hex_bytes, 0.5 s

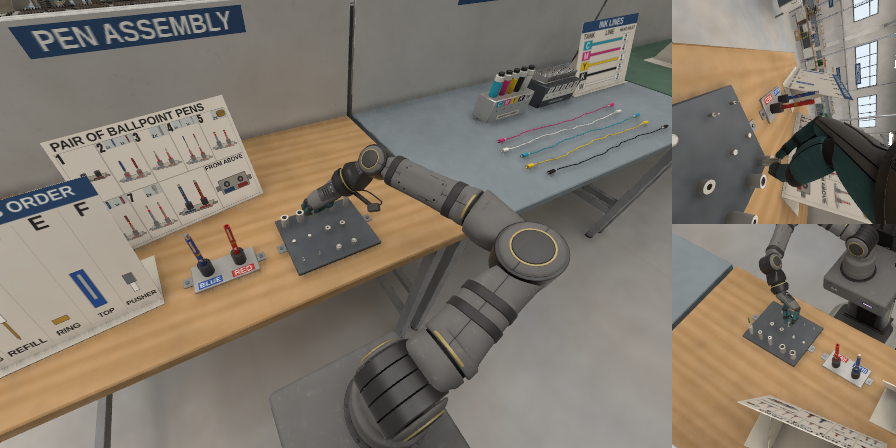R -58 512 505, -28 88 38, -90 -10 -43, 1, tips 12 30 104, 13 50 105, 5 37 59. Base. Camera 614, 0 74 67, 100 0 0

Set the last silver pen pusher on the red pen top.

718D6668C800800800FFF800800800800800800800800800800800800
